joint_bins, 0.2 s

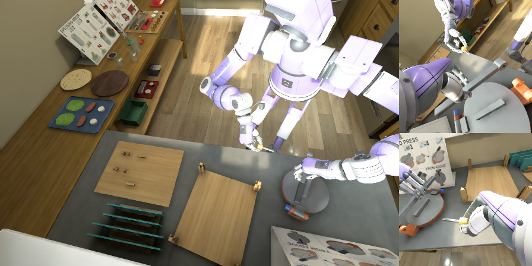R joints 62 29 -51 131 40 -78 78, 384 59 879, -28 58 -77, 96 18 -21, 7, tips 14 31 124, 15 62 125, 7 45 63, -10 43 56. L joints 106 84 -86 116 116 -57 -64, 403 268 895, 8 0 -100, -12 99 -1, 11, tips 15 -33 124, 21 -60 125, 4 -59 125, -13 -58 121. Torso joints 385. Base. Camera 855 158 1654, -39 -39 -83, -63 77 -7

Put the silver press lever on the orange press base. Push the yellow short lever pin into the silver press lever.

124 104 111 129 102 111 147 0 128 128 128 128 128 128 128 128 128 128 128 128 124 136 128 122 136 123 109 0 128 128 128 128 128 128 128 128 128 128 128 128 128 128 128 128
